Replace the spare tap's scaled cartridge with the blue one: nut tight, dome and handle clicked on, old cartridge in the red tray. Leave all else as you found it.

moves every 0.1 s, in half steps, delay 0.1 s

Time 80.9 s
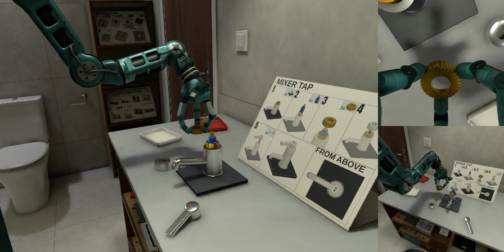C518 R504568459500600501417500556041t500471652i525514652m475514652e428521446

R528440430
R533460422498500500500
R533482418
R524502431
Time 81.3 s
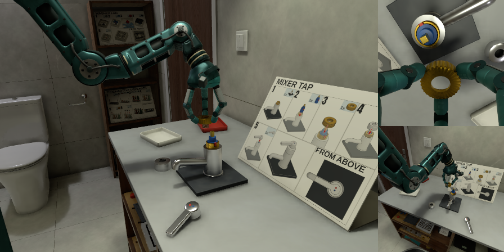C518 R511559443500600500417500555041t500471652i525514652m475514652e434519440

R519514452
R509526475
R501534492
R498536500
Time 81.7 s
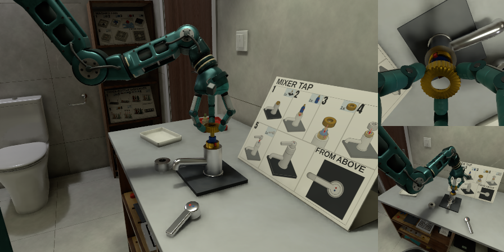C518 R514564436500600500417500555041t500471652i525514652m475514652e435519438

R500530500
R500518500
hold
hold
